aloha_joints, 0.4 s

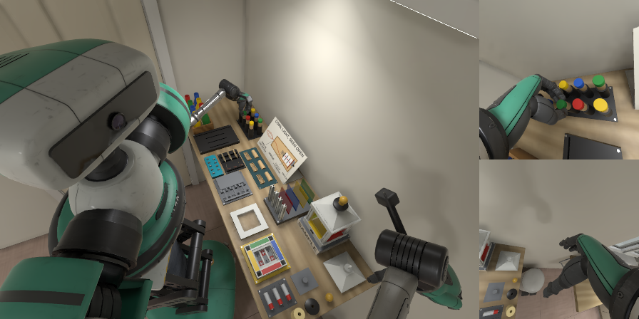R joints 113 40 -103 93 -104 68 -123, 577 -133 384, 0 0 -100, 100 0 0, 96, tips 15 -12 123, 21 106 124, 4 106 125, -13 107 122, -28 104 102. L joints -13 26 55 93 23 -68 7, 254 696 102, 0 0 -100, -58 -82 0, 17, tips 15 -29 125, 24 -61 126, 6 -62 125, -10 -40 66, -22 -39 60. Torso joints 363. Base. Camera 254 -248 894, -1 62 -78, 100 3 1
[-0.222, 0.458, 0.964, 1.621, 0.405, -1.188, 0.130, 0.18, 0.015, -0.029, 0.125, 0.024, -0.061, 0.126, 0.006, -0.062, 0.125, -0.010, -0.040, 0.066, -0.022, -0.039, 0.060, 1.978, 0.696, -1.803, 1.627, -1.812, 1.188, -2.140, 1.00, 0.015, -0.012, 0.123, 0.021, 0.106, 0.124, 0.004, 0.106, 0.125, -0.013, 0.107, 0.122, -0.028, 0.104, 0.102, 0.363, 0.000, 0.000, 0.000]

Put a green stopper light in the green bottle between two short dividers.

[-0.224, 0.509, 1.008, 1.710, 0.433, -1.324, 0.148, 0.01, 0.016, -0.044, 0.121, 0.023, -0.055, 0.123, 0.005, -0.055, 0.122, -0.010, -0.040, 0.061, -0.020, -0.039, 0.055, 1.978, 0.696, -1.803, 1.627, -1.812, 1.188, -2.140, 1.00, 0.015, -0.012, 0.123, 0.021, 0.106, 0.124, 0.004, 0.106, 0.125, -0.013, 0.107, 0.122, -0.028, 0.104, 0.102, 0.363, 0.000, 0.000, 0.000]
